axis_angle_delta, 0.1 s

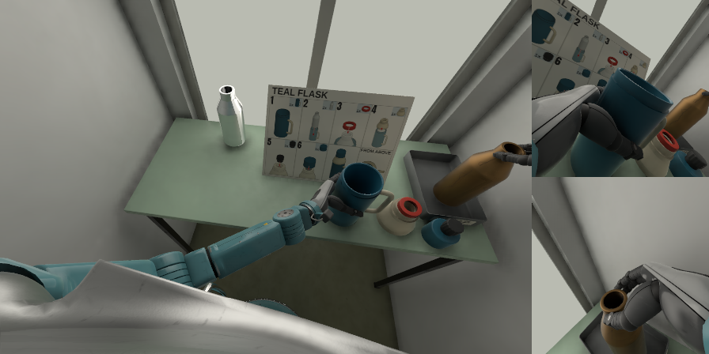R 605 -462 252, 72 36 -59, 44 -90 -1, 42, tips 15 16 124, 24 73 125, 7 74 125. L 479 -147 111, 22 -93 -30, -97 -23 -1, 96, tips 16 0 126, 21 -116 116, 5 -114 123. Camera 133 18 643, 55 14 -83, 25 -97 0

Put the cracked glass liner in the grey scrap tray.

right position: 0.0 0.0 -1.6; gripper: 2.8; thumb: 0.4 3.6 -1.0; index: -0.2 -1.7 -0.5; middle: -0.1 -1.7 -0.6
left position: 0.0 0.1 -0.2; rotation: 0.73 0.69 0.04 0.4; gripper: 8.5; thumb: -0.1 -4.9 -0.4; index: 0.0 1.4 0.5; middle: -0.1 3.2 0.2
